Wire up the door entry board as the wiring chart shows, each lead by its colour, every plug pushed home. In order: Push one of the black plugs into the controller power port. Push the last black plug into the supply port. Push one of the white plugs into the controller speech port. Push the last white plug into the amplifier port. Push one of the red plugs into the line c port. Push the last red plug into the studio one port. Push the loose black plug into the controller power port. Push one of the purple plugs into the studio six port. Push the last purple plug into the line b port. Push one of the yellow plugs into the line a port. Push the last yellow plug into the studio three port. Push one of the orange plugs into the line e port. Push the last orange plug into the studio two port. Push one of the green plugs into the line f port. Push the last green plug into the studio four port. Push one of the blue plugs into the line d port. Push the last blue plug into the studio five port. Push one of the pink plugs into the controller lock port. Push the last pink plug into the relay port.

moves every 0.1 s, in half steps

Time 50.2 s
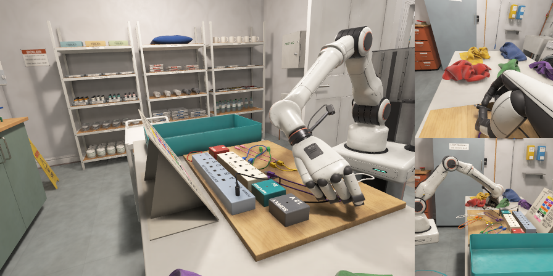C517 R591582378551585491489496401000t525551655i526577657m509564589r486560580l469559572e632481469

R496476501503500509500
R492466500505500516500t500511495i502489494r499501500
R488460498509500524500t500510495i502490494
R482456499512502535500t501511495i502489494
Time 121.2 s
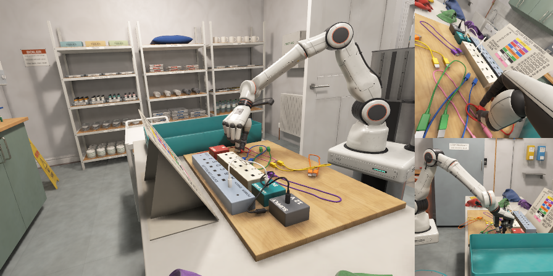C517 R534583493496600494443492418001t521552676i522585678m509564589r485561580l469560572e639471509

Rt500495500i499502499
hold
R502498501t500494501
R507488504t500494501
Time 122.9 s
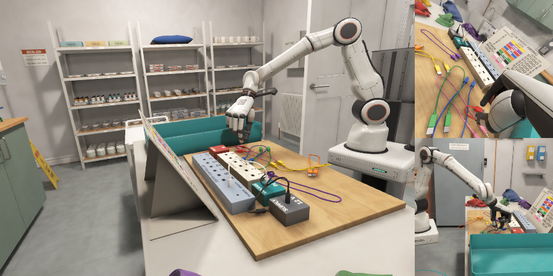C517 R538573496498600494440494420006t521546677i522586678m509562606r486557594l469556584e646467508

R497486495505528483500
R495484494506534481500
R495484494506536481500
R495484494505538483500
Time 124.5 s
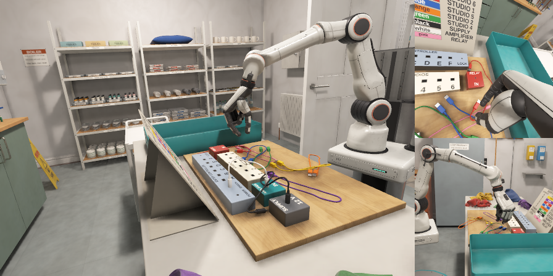C517 R536563491528595485411532532006t521546677i522586678m509562606r486557594l470556584e649466499

R502496492508550500500
R502496494510550503500
R502496492511550504500
R504498493511552505500
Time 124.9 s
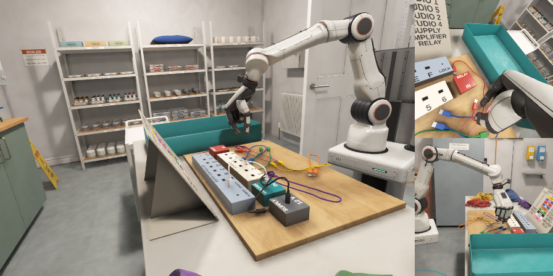C517 R536562490518597482433526569006t521546677i522586678m509562606r486557594l470556584e649466496

R506500494510552507500
R506502494512552510500
R505502491513552512500
R507502490512552514500
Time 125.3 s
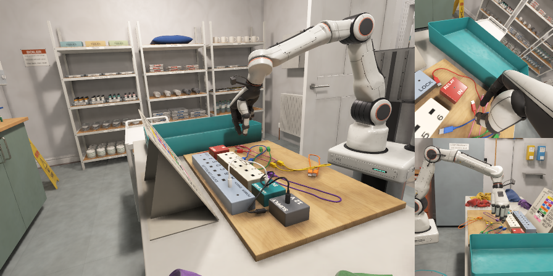C517 R535562489502599486465514592006t521546677i522586678m509562606r486557594l470556584e647467493

R509504490512550514500
R509506490514550517500
R509506490514550521500
R509506490514550523500
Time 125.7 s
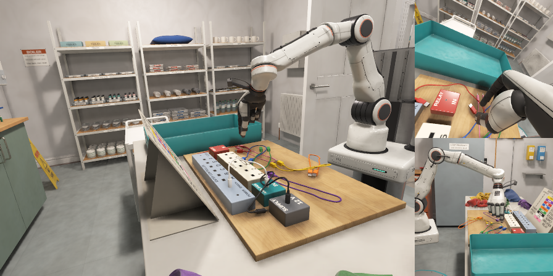C517 R535562487484599498501502600006t521546677i522586678m509562606r486557594l470556584e644469488

R509508490513548525500
R511512491513546525500
R511514491515544526500
R507520492514536523500
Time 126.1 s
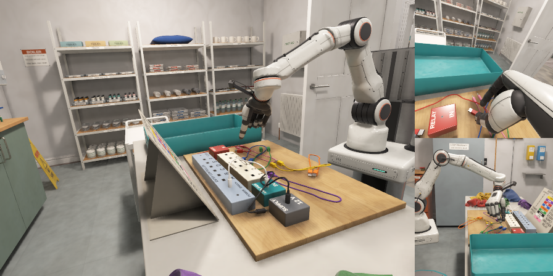C517 R536564486466593517536495593006t521546677i522586678m509562606r486557594l470556584e638473482

R506530494511528520500
R502536499506518514500
R501538502504510507500
R501530502501504502500
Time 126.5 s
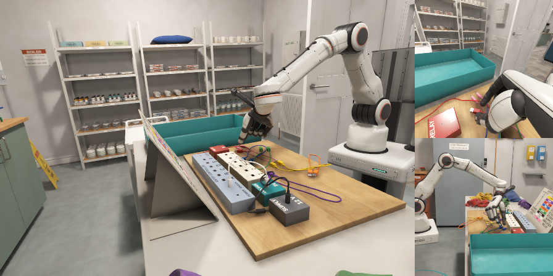C517 R536571486459587529551495586006t521546677i522586678m509562606r486557594l470556584e633477478

R501522502500502500500
hold
hold
R502498501
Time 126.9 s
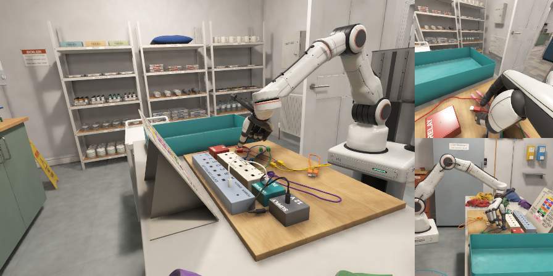C517 R536574486460587530551495586006t521546677i522586678m509562606r486557594l470556584e632478477

hold
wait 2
R501508511499500502500
R500518521
R498524527
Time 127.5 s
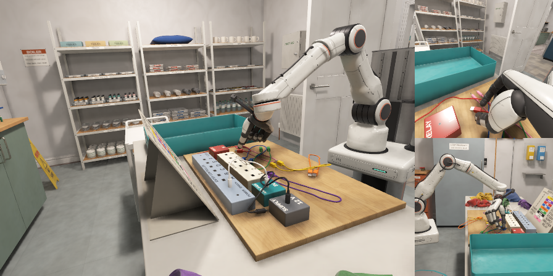C517 R536576488459586530551495586006t521546677i522586678m509562606r486557594l470556584e631478478

R499526525
R500528519500498500500
R503526509
R503518503
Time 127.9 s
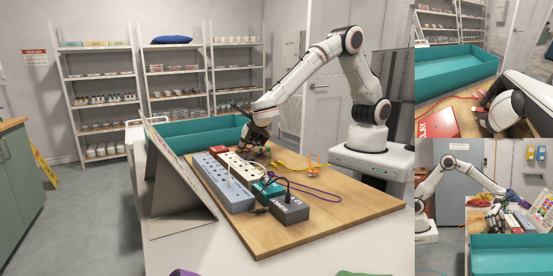C517 R535582492459586529551495586006t521546677i522586678m509562606r486557594l470556584e630479478

R502512501
hold
R501504502
Rt499501500i500497500
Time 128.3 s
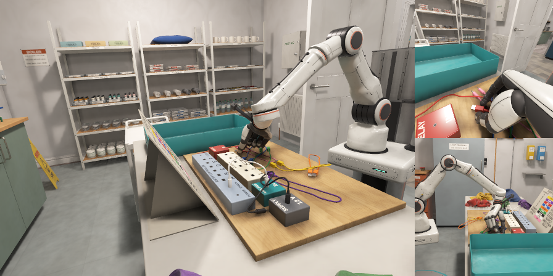C517 R535584492458586529551495586005t522547676i522586678m509562606r486557594l470556584e629479478

Rt499504500i500495500
Ri501495500
Rt500504500i501494500
Rt500502500i500499500
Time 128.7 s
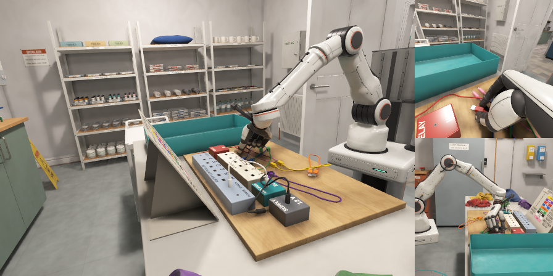C517 R535583492458586529550496586002t522549677i523582679m509562605r486557594l470556584e630479478

Rt500507498i501493498m500500499r500500499l500500499
Rt501514496i502487495m500500495r500500496l501500496
Rt501520494i503482493
Rm500500495r500500496l501501496
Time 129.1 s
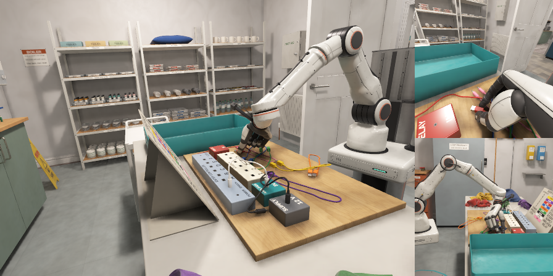C517 R535584492458586529550496586000t522549677i523579678m509562601r486557590l470556581e630479478

R503496505i503483494m500500496r500500496l501501496
R503486505m500500496r500501496
R501472502t501517495i502485495m500500496r500501496l500501497
R500466500t501510497i501490497m500500496r500501496l500501497
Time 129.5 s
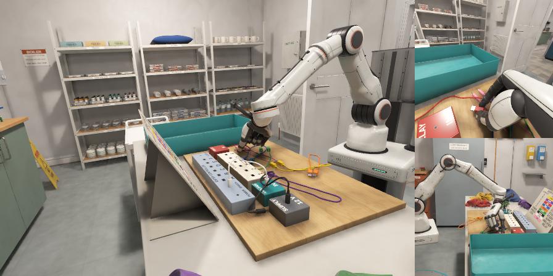C517 R535582492459586529551495586000t521550677i523580678m509562597r486557586l470557577e631478479

R502470501t501508497i501492497m500500496r500501496l500501497
R502480501m500500496r500501496l500501497
R502488501m500500496r499501497
Rt502509498m500501497r499502498l500501498
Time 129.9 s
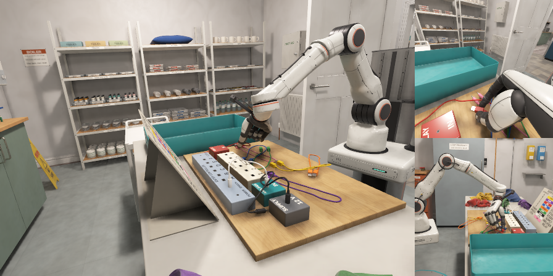C517 R535576492459586529551495586000t521550676i523580678m509562592r486558581l469558573e632477480

hold
hold
R496482501500498500500m500501499r500502499
R490462499498492499500
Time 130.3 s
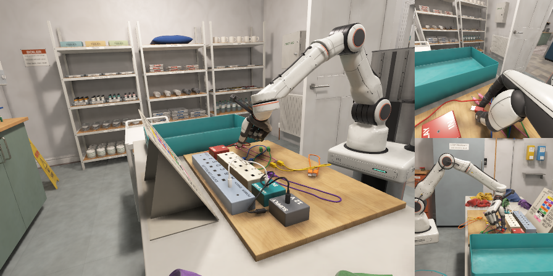C517 R535575492459586529550495586001t521550677i523580678m509564590r486560579l469559572e632477480

R484444497497486497500t501510497i501491497
R476434495498482493500t501509498i501492498
R467418492499474491500t502511497i502490497
R459406492499466491500t501509498i501491498
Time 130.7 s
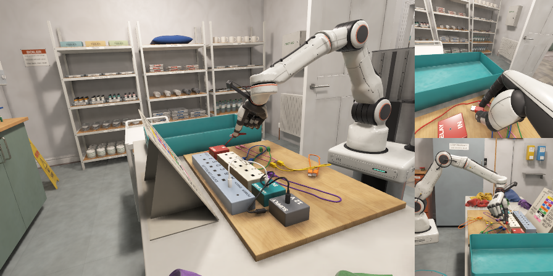C517 R529561490460589521536495593001t521550677i523581678m509564589r486561579l469559572e637473482

R454394492500460492500i501491497
R453396490502456492500t502510497i502489496
R453392490504454493500t502512496i502487495
R453390490506454494500t502515495i502486495
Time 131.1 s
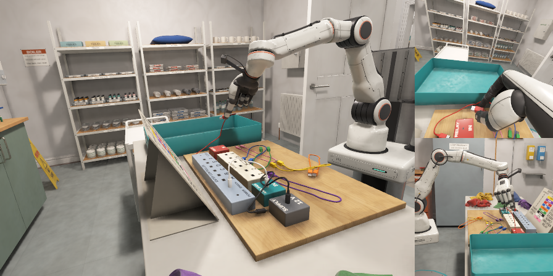C517 R519538487462592509504492600001t522550677i523580678m509564589r486561579l469559572e642470486

R453390490507452496500t502517495i502485495
R454390488509452499500t502518494i503483494
R455390488510452501500t502519494i503482493
R458394487510454503500
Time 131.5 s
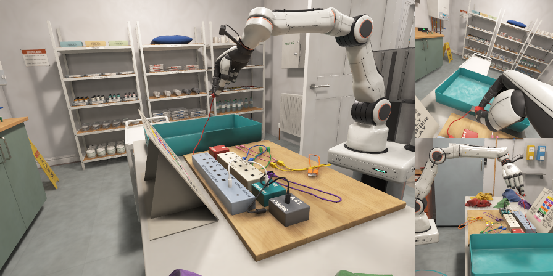C517 R509517484464593502472487595000t522551676i523580678m509564589r486561579l469559572e643469488

R462394486511454505500
R467398486510456507500
R481408482504464507500
R499422477496474507500
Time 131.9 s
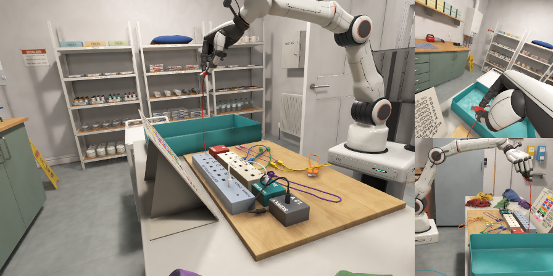C517 R501495481463593497443480580000t522551676i523580678m509564589r486561579l469559572e643469489

R522438469484484504500
R543456461473492498500
R562474454462502493500
R577484448455508488500
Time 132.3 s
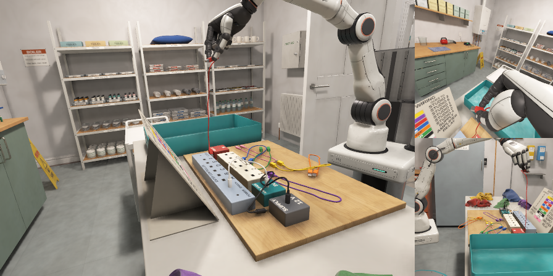C517 R507483473464591481435491575000t522551676i523580678m509564589r486561579l469559572e648467491

R584492444453512483500
R591496440453512477500
R590498440454512473500
R591498440452514471500
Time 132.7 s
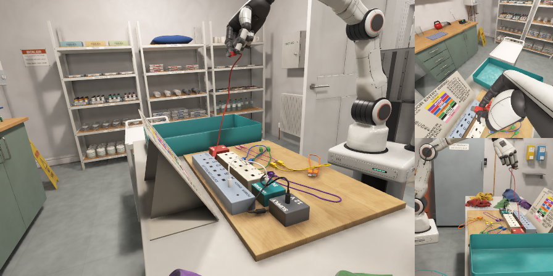C517 R528481457473582450445530578000t522551676i523580678m509564589r486561579l469559572e657464493

R591498440453514469500
R590498440456512466500
R590500438459512464500
R588500439461510463500
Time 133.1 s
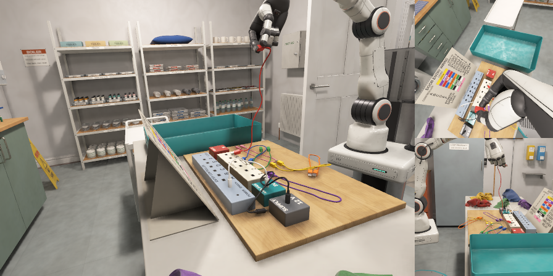C517 R548480442483566427464565567000t522551676i523580678m509564589r486561579l469559572e664462496

R590498438460510459500
R588498439463510455500
R588498439466508454500
R586500438468506455500
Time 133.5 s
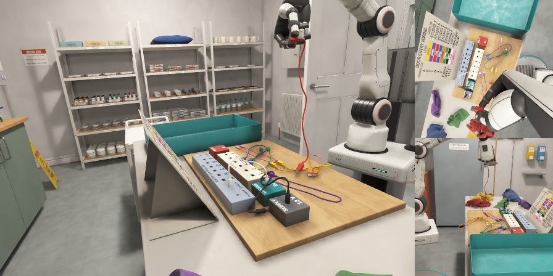C517 R566478429491550414489586550000t522551676i523580678m509564589r486561579l469559572e669461497

R583502442470506453500
R577506446473508450500
R564516455477510451500
R548528465482514455500
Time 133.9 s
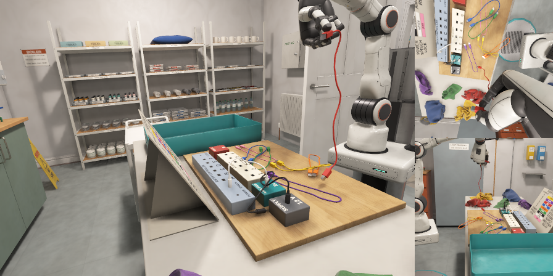C517 R584478414498530405527592528000t522551676i523580678m509564589r486561579l469559572e673461498

R528546477490522457500
R510562486495528461500
R495576496497534461500
R480584502498538464500
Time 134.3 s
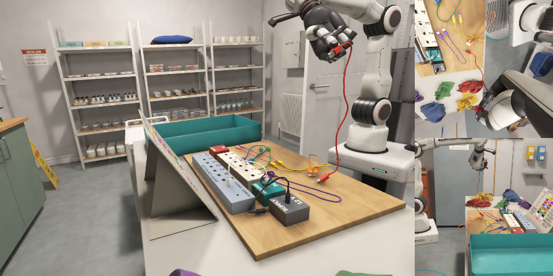C517 R587488411488526404554583516000t521551676i523580678m509564589r486561579l469559572e677461500

R464582508498540466500
R453580511496542465500
R439574515495544467500
R426570515493544469500
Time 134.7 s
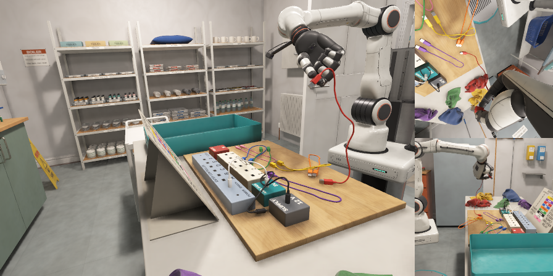C517 R575507412464530412576564490000t522551676i523580678m509564589r486561579l469559572e674461499

R418566517490544470500
R413564519488546471500
R410564521488546471500
R413562519487544473500
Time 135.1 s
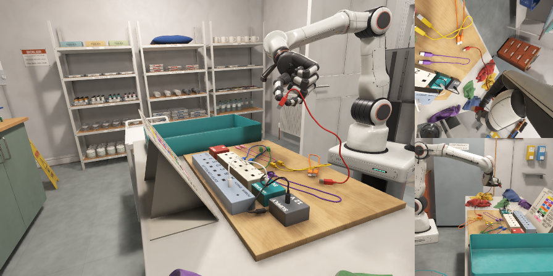C517 R555521416444534424581544460000t522551676i523580678m509564589r486561579l469559572e664462497

R411562519485546474500
R413562519485546474500
R410564521485546474500
R410562521484546476500
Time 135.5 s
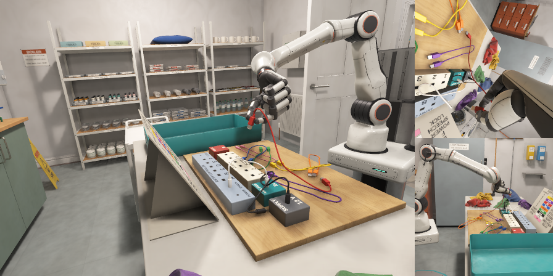C517 R534535421430540441570522432000t522551676i523580678m509564589r486561579l469559572e652465496

R415562518484546476500
R417564519484544476500
R428564518487540479500
R437566516489536482500
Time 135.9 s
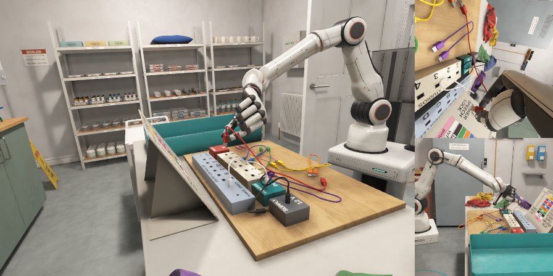C517 R517547425423548458550505414000t521551676i523580678m509564589r486561579l469559572e640470494

R452562513490530484500
R467556511493522488500
R483546507497514491500
R493540504500508494500
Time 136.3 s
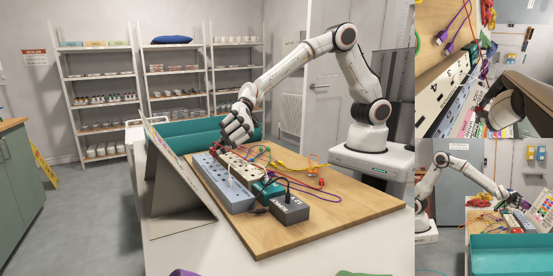C517 R506561428422556470532494405000t522551676i523580678m509564589r486561579l469559572e632474493

R499528502
R502518501501500498500t503513497i502487496
R502508501t502508498i501492498m500500499
hold
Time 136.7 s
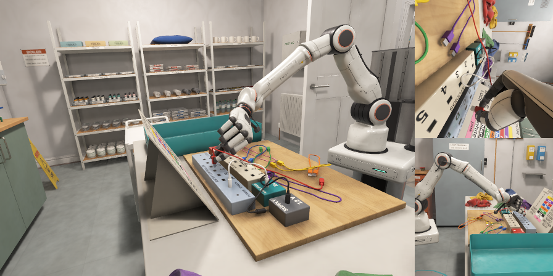C517 R506566428423557471531494405001t522550677i523581678m509564589r486561579l469559572e630476492

hold
hold
R503502503500498500500
R503506503499496502500
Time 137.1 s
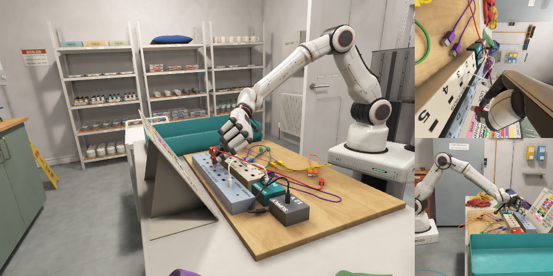C517 R506566428423557471532494405001t522550677i523581679m509564588r486561579l469559572e630476492

R501510504499494502500
R501512502502494501500
R501510502
R504506501
